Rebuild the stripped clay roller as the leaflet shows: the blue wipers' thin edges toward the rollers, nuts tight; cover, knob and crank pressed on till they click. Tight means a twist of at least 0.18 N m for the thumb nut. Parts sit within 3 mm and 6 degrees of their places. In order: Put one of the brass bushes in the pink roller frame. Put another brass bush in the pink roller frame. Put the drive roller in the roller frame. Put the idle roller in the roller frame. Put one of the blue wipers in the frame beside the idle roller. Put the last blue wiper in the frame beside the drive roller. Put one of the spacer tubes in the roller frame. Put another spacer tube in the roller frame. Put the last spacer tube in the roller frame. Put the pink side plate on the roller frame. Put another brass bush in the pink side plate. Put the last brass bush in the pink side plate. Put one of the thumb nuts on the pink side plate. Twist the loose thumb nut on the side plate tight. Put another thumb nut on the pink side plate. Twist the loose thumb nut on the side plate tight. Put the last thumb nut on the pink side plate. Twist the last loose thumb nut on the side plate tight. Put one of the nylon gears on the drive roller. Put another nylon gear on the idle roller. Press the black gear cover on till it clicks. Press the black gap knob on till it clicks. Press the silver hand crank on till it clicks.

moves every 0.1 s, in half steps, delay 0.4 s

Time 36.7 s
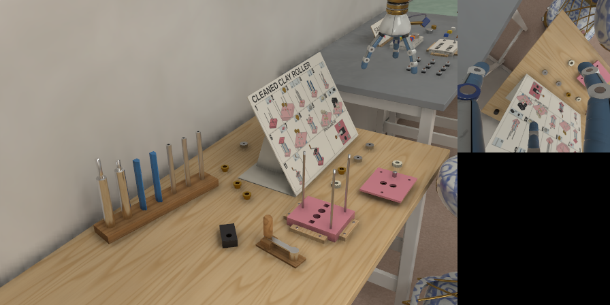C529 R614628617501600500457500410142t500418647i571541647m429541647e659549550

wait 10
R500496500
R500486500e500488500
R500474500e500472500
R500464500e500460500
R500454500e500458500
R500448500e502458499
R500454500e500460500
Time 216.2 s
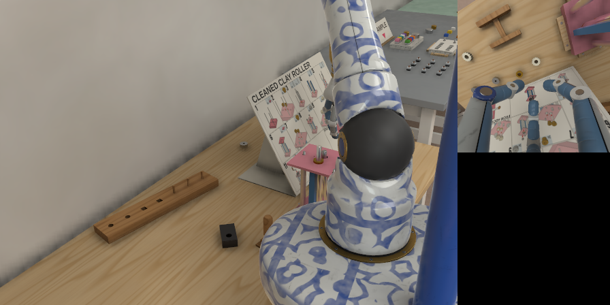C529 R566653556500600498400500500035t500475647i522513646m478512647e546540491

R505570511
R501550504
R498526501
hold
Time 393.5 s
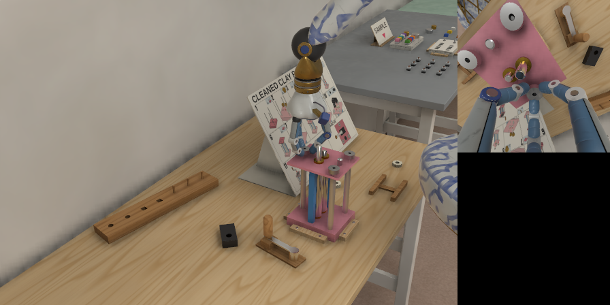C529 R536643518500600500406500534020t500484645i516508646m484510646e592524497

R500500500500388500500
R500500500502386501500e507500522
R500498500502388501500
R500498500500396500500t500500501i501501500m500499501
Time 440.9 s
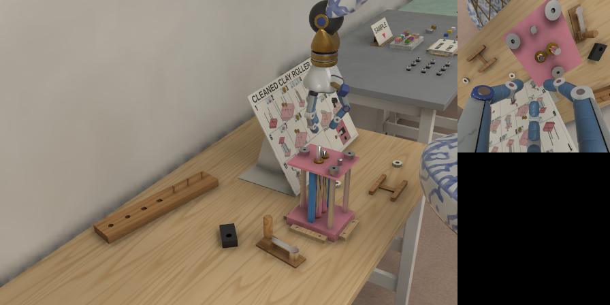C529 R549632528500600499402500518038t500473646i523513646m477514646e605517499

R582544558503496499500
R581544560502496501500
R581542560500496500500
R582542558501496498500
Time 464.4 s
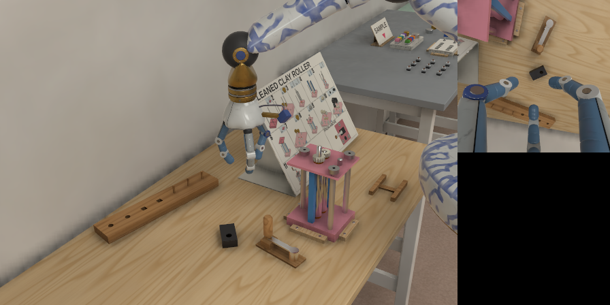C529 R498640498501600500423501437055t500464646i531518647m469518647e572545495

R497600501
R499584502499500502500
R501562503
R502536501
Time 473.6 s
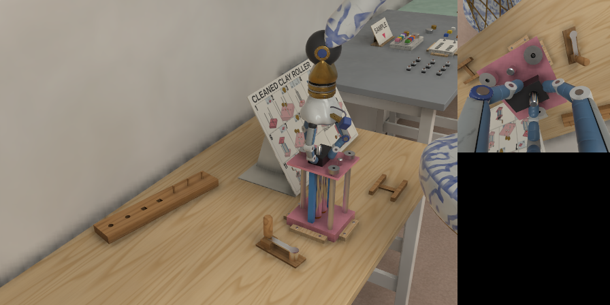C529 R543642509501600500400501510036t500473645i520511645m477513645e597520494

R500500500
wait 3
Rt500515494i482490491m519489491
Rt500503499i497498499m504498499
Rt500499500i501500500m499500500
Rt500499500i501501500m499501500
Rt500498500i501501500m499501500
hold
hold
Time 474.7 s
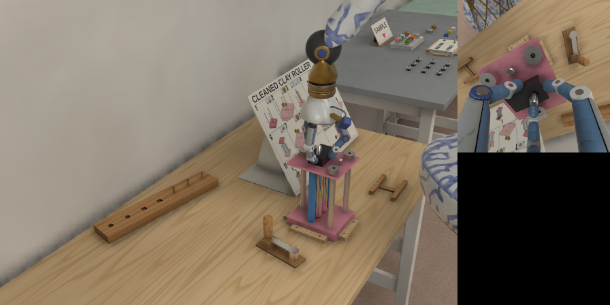C529 R543642509500600500400500510039t500471646i522512646m475514646e597520494

hold
R502480501
R503456502t500501501i502501501m498501501
R504436501t500502500i498499500m503498500
R507430497t500508497i489494496m511494496
R515448495t500501500i500500501m501500500
R522470495t500503500i498499500m503498500
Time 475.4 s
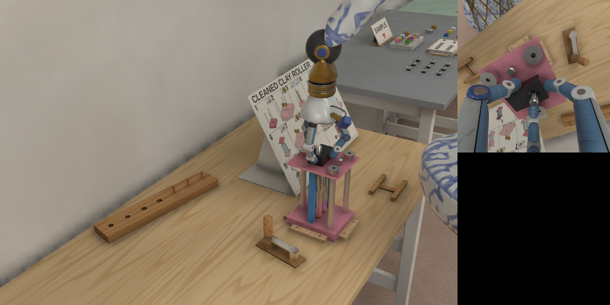C529 R543641509500600500400500510042t500469646i523513646m474515646e598520494

R515488495t500507498i493496497m508495497
R506496499t500500501i504502501m498501501
hold
Rm493504503
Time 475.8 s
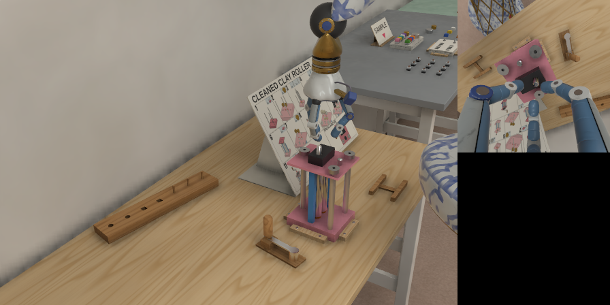C529 R545627509500600500400500510030t500474645i517510644m480512644e607514492

hold
Rt500499500 B504500499
B511500497
B519500495
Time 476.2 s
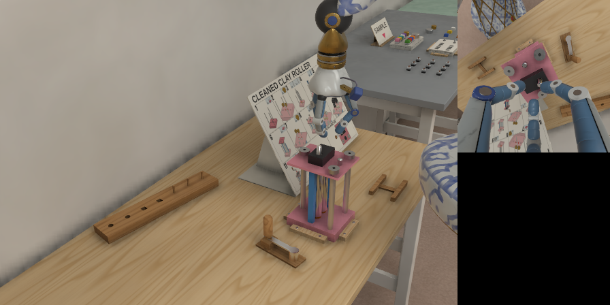C529 R547626508500600500400500510032t500475646i520511646m480512645e610513491

B526500494
B532501492
B537501490
B541500490
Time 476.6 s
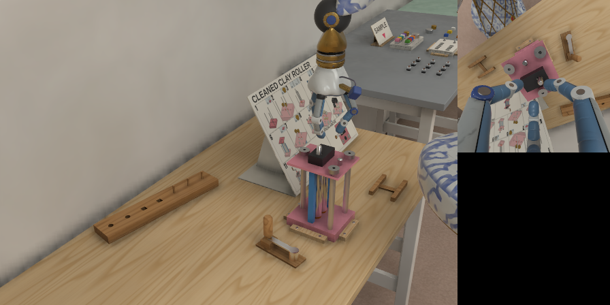C529 R546626510500600500401500510038t500473646i523513647m477513647e609513493

B543500490
B543500489
R498500499 B543500489
B540500490
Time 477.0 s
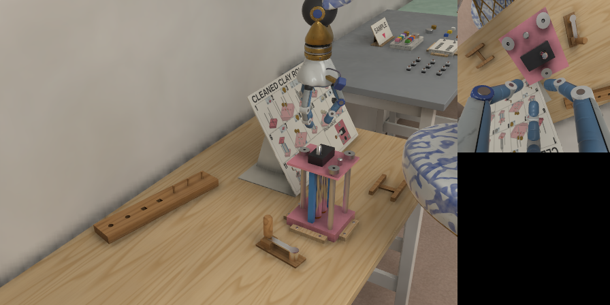C529 R541626525500600500401500513038t500473646i523513647m477513647e604513506

B536501491
B530501492
B524500494
B517500496
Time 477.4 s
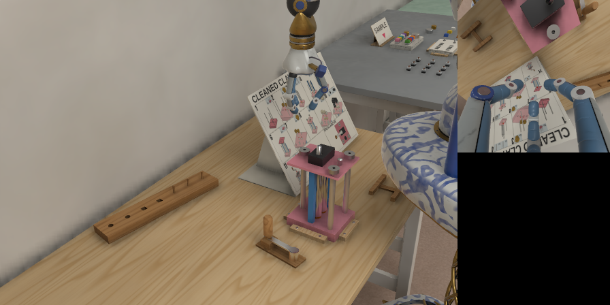C529 R535626546500600500401500516038t500473646i523513647m477513647e597513525

B509500498
hold
hold
hold
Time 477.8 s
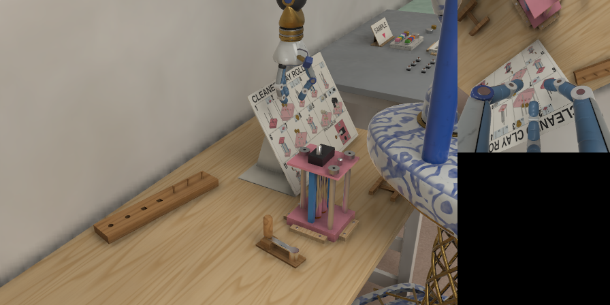C529 R531626561500600500402500518038t500473646i523513647m477513647e593513538

hold
hold
R500496500
R500476504
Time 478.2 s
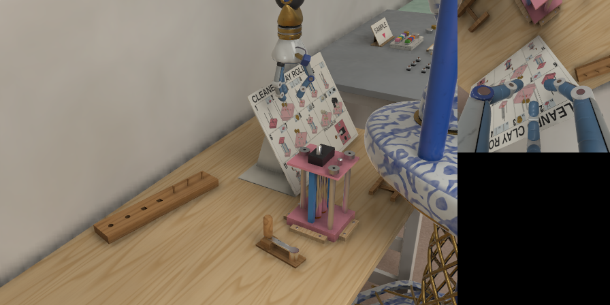C529 R531626563500600500402500518038t500473646i523513647m477513647e592513540

R500452516
R502444544502500501500
R501446571
R499464590502502501500
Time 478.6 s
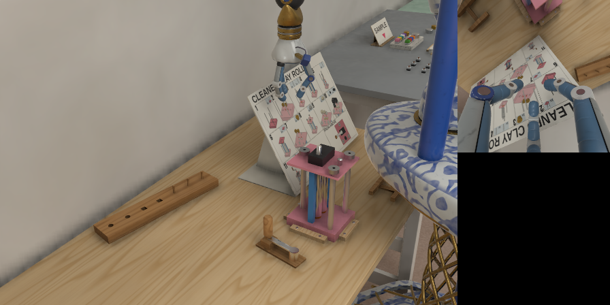C529 R531625563500600500402500518038t500473646i523513647m477513647e592513540

R499482599504502502500
R501494605
R500498606504502502500
R500500606
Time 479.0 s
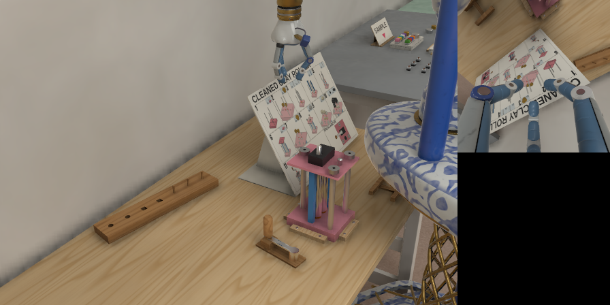C529 R531614572500600501402499518038t500473646i523513647m477513647e596512541

R500502606505500503500
R501504605505500503500
R501506605504502505500
R499518604
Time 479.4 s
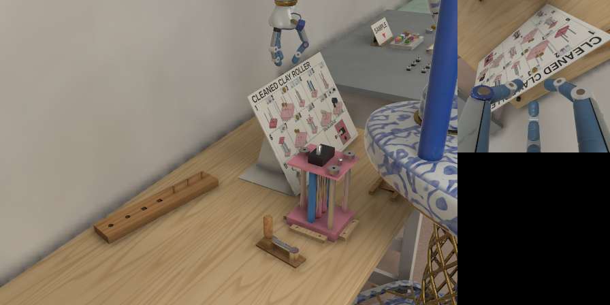C529 R531612594499600502402498520038t500473646i523513647m477513647e592515549

R499530599505502503500
R498546592505502503500
R500560584505502503500
R499574574505502503500
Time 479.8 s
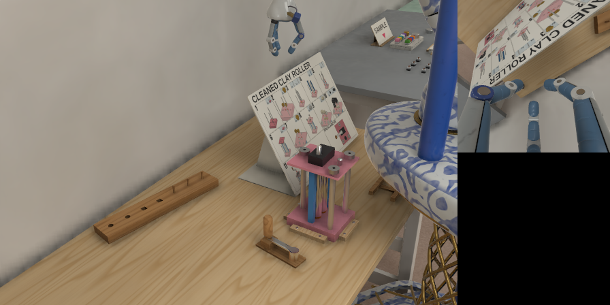C529 R531613618497600504402496520038t500473646i523513647m477513647e588522561

R498584563504502505500
R499590556504502505500
R499592554505502503500
R498592551505500503500
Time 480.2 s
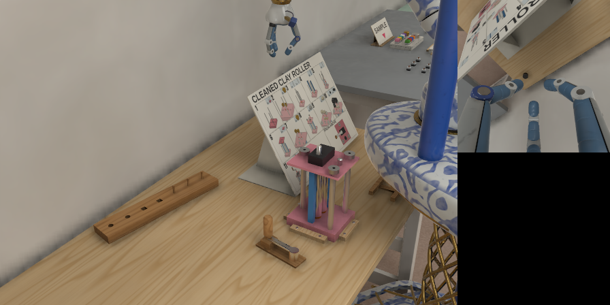C529 R532622638496600506402495521038t500473646i523513647m477513647e583533574

R499592549505500503500
R500596547504502505500
R498598542
R498598533504502502500
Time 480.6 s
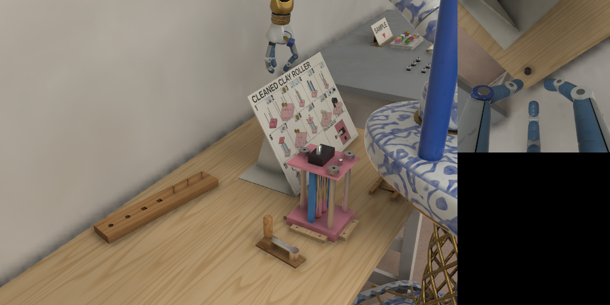C529 R532641651495600508403493522038t500473646i523513647m477514647e579548585

R498592524
R500576513504500502500
R500556504
R497528501
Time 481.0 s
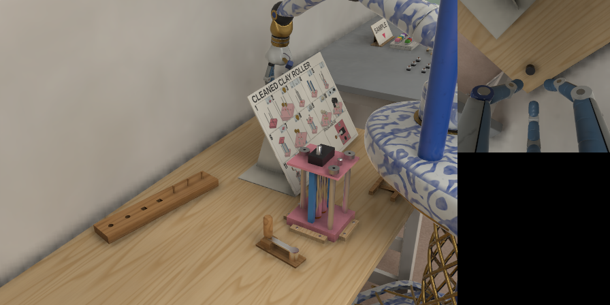C529 R532662662493599510403491522038t500473646i523513647m477514647e578566594

hold
hold
hold
hold
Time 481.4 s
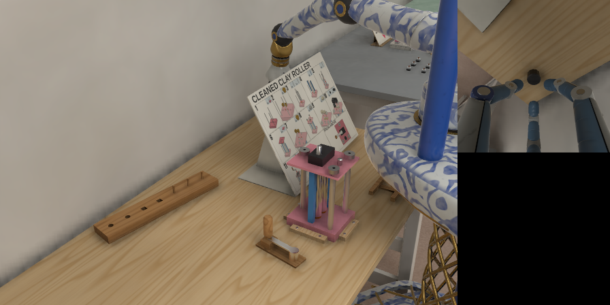C529 R532679665493599511403490522038t500473646i523513647m477514647e577581597

R501520498
R501538498
R498538499
R498528499
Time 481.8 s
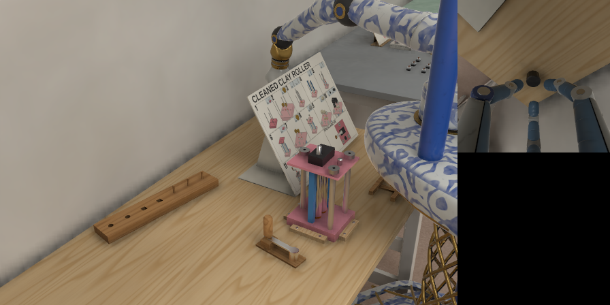C529 R532679665493599512403490522038t500473646i523513647m477514647e577581597

R501518498
hold
hold
Rt500502500i498499500m502499500
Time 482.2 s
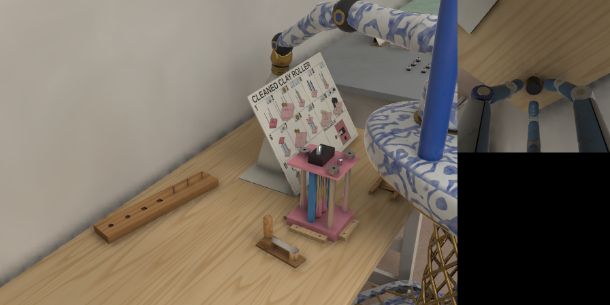C529 R531685665493599512403490522038t500473646i523513647m477514647e576586597

Rt500504500i496498500m504498500
Rt500504500i496498500
Rt500504500i496498500m504497500
Rt500504500i496498500m504497500
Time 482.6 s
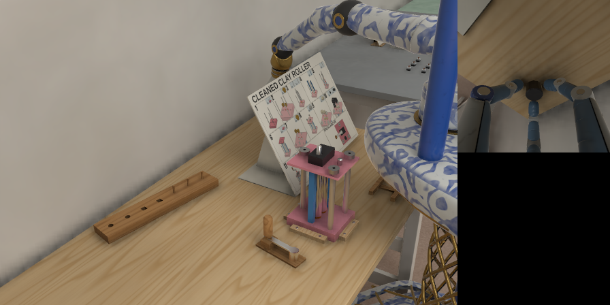C529 R532688665492599512403490522038t500473646i523513647m477514647e576587597

Rt500504500i496498500m504497500
Rt500504500i495497500m505498500
Rt500502499i496498498m504498498
Rt500508496i489494494m512494494
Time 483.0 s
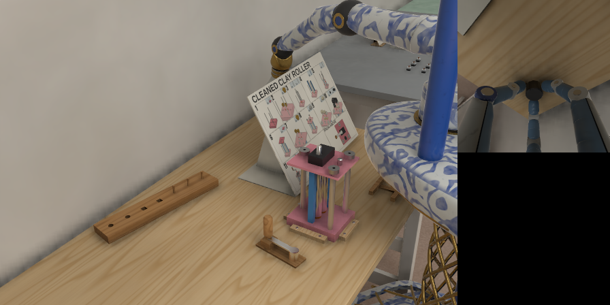C529 R532688665492599512403490522029t500478646i519511647m481511647e576587597

Rt500514493i482490489m519490489
Rt500516493i480489488m520489488
Rt500515493
Rt500514493
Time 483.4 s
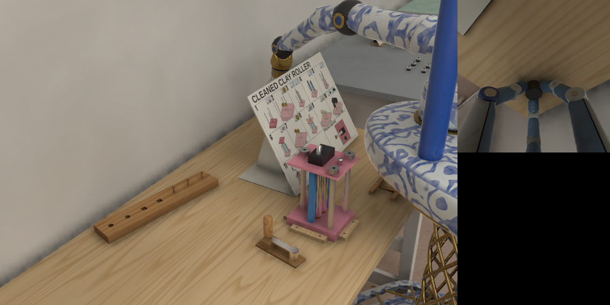C529 R532688665492599512403490522024t500480646i517510647m483510647e576587597

hold
Rm519488489
R500496500
R500478500
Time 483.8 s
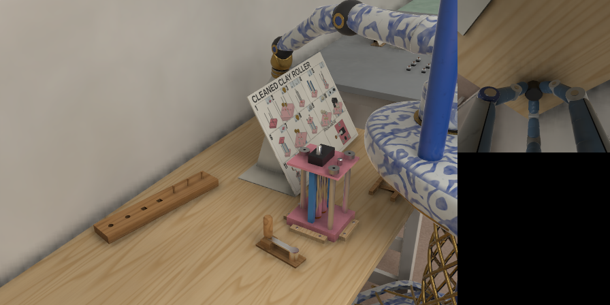C529 R532688665492599512403490522022t500481646i517509646m484509646e576587597

R500454500
R502426496
R506408494
R512398490e506412480
R516394486
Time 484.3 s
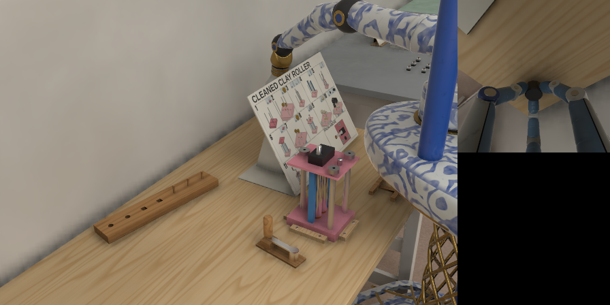C529 R531684665492599512403490522022t500481646i517509646m484509646e576586597

R519392481
R526394477
R532396474
R533398472
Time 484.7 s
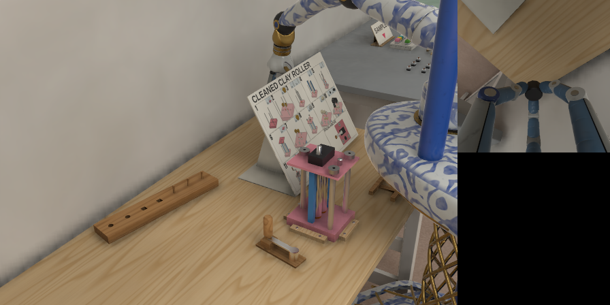C529 R533664664492599512403489522022t500481646i517509646m484509646e577569595

R533400472
R536402471
R543404466
R550412457
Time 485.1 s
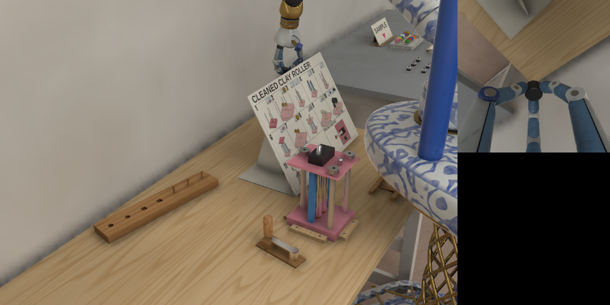C529 R539641659492599512403489523022t500481646i517509646m484509646e583548588

R560428448499498497500
R570442442
R580460436
R583478433
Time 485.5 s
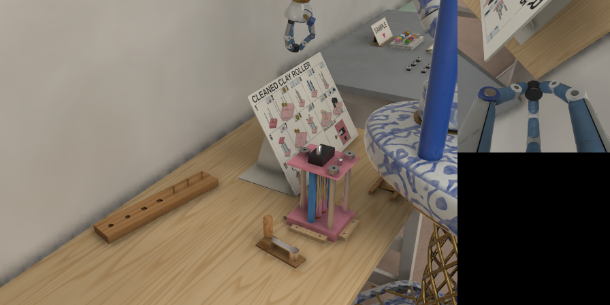C529 R548620652492599512403489523022t500481646i517509646m484509646e591532579

R582490431
R585498430i480491489
R585506430
R584516432
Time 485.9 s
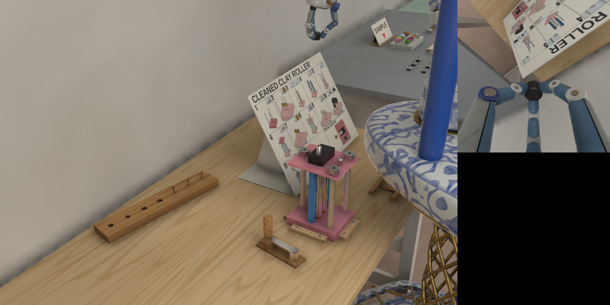C529 R563609639492599513403489522022t500481646i517509646m484509646e602518565

R575536440
R560552451
R537556470
R516548488
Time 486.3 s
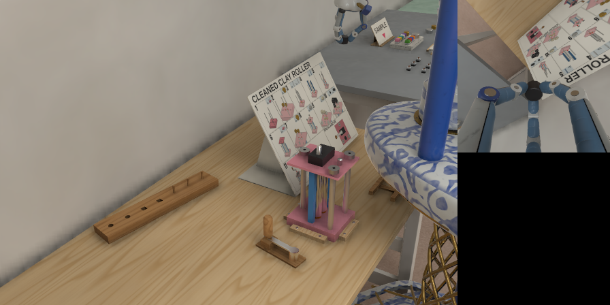C529 R582609623492599513403489522022t500481646i516510646m484509646e613510550

R506528497
hold
hold
hold
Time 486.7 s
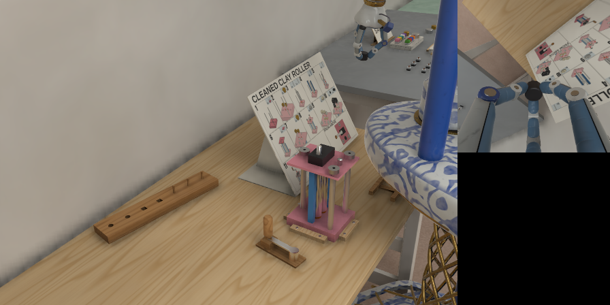C529 R593621614492599512403489522022t500481646i516510646m483509646e617508545

hold
hold
B496500500
B484500500
Ri481490490 B469501500
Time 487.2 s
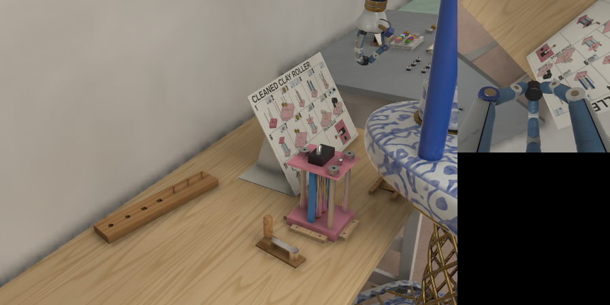C529 R593622614492599512403490522022t500481646i516510646m483509646e616509546

R501498494 B458501500
B455501501
B461501501
B474501500
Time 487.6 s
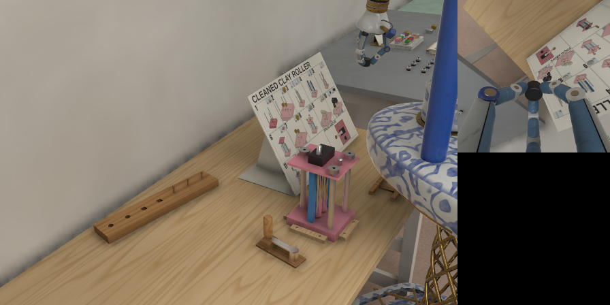C529 R594622610492599511403490523022t500481646i516510646m483509646e617509543

B488501500
B495502500
B495506500
B492510500
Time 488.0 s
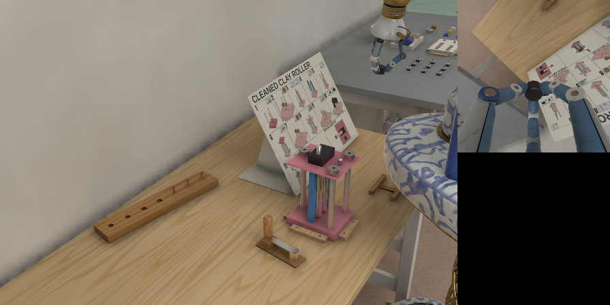C529 R600622592492599512403490522022t500481646i516510646m483509646e623509526

B488513500
B485515500
B483519500
B480522500
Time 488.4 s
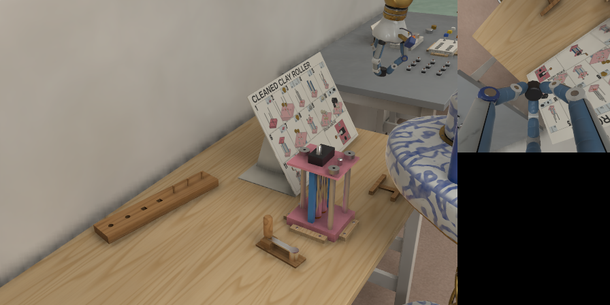C529 R599622589492599511403490522022t500481646i516510646m483509646e623509522

B477525499
B475527499
B473529500
B472531500
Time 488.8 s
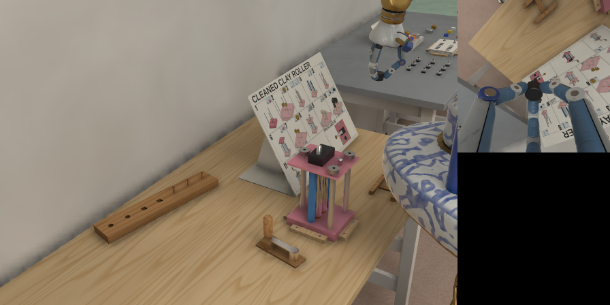C529 R594622580492599511403490522022t500481646i516510646m483509646e619509513

B470533500
B469533500
B468534500
B467535500
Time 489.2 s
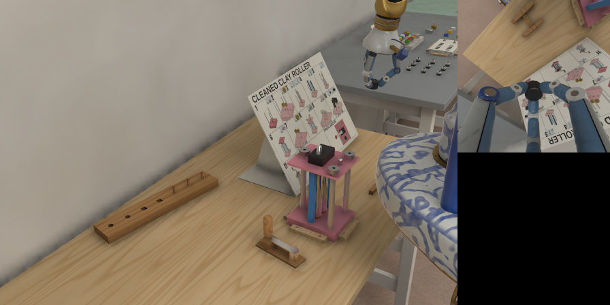C529 R587622565492599511403490522022t500481646i516510646m483509646e612509499

B468534500
B468534499
B469534499
B470533500
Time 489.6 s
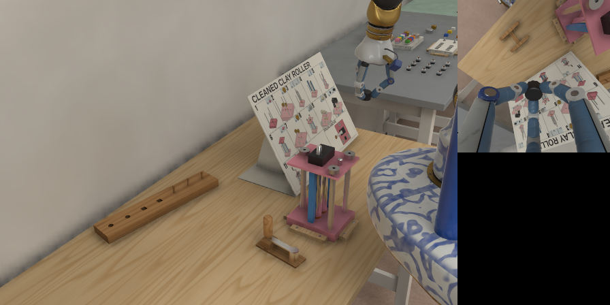C529 R578622547492599511403490522022t500481646i516510646m483509646e602509481

B472531500
B474528500
Ri482489490 B476526500
B478524500
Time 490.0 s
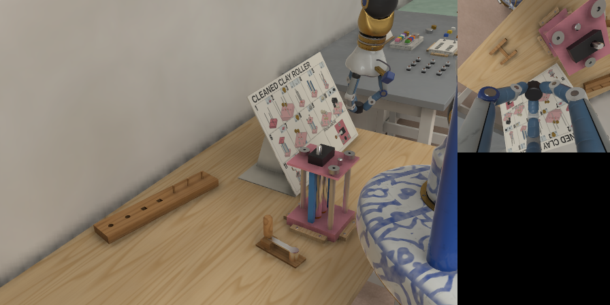C529 R568622529492599512403490523022t500481646i516510646m483509646e593509463

B480521500
B483518500
B486515500
B489511500
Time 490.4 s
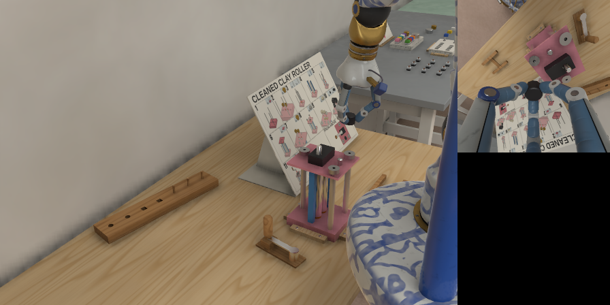C529 R561622515492599512403490523022t500481646i516509646m484509646e585509448

B493508500
B496504500
hold
hold
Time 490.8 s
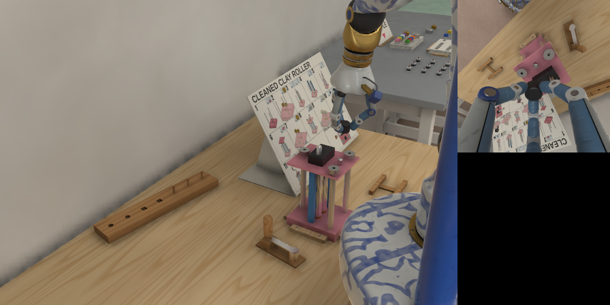C529 R556622506492599512403490523022t500481646i517509646m484509646e580509438

hold
hold
hold
hold
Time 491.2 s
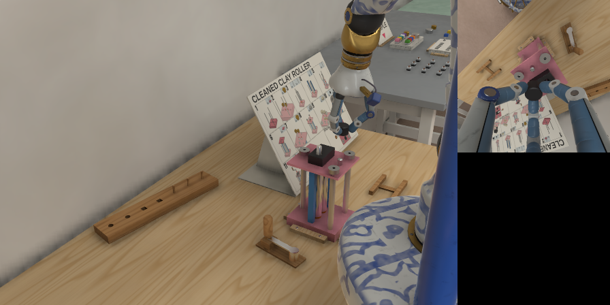C529 R555622504492599512403490523022t500481646i517509646m484509646e579509435

R500508500498506499500t500515493i481491490m518489489
R499518502496514500500
R498526504492520498500
R498530504490526497500
R498534504490528497500
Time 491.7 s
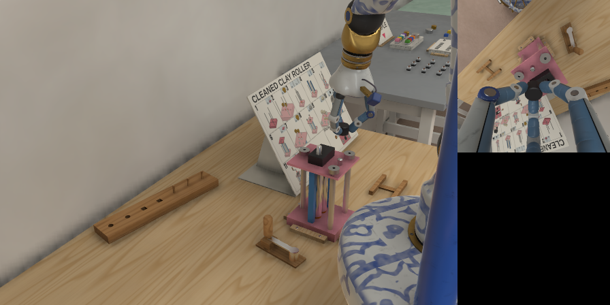C529 R555622504492599512403490523022t500481646i517509646m484509646e579509435

R498536504493528496500
R498534504493528496500
R498530504493526496500
R499524502495520497500
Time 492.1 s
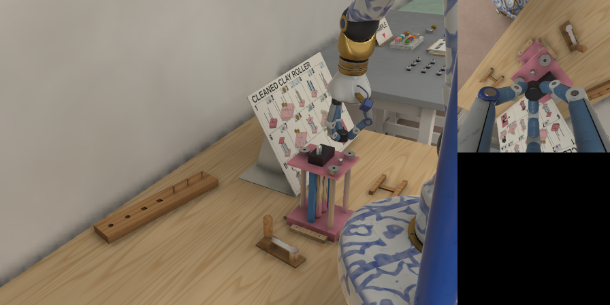C529 R555627504495600507407493537022t500481646i516509646m484509646e576510441

R499516502496512498500
R500508500498506499500
hold
R500500500
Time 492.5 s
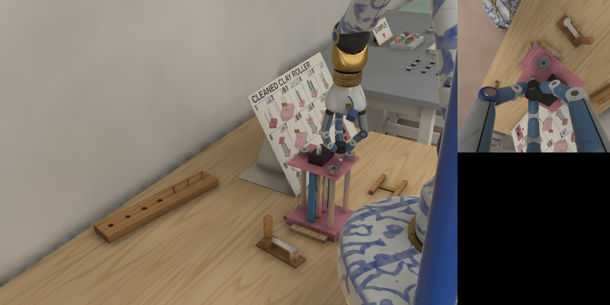C529 R555635505499600502417498556022t500481646i516509646m484509646e571514449

hold
R500500500
R501500498
R500500496
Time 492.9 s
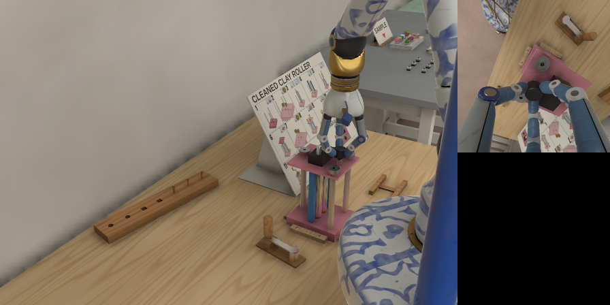C529 R555637505500600500421500561022t500481646i516509646m484509646e570515451

R500504496
R501508498
R500510500
R500510500
R500508500
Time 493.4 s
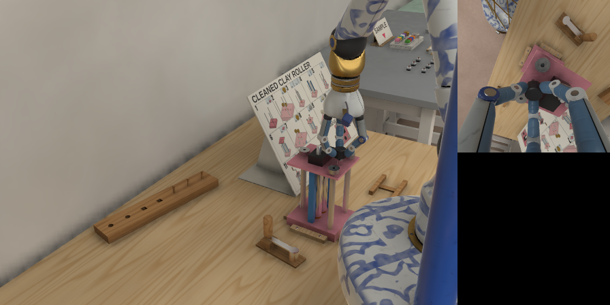C529 R555638504500600500420500561022t500481646i516509646m484509646e570515451

R500508500
R500510500
R500510500
R500508500
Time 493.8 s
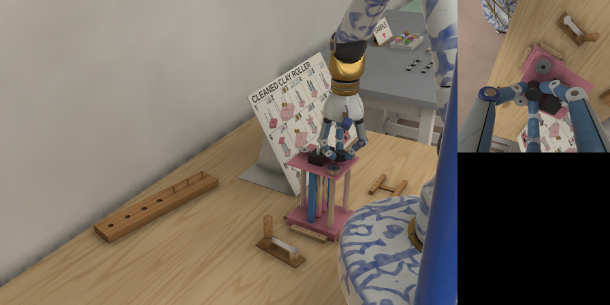C529 R555640504500600500420500561022t500481646i516509646m484509646e570515452

R500508500
hold
hold
hold
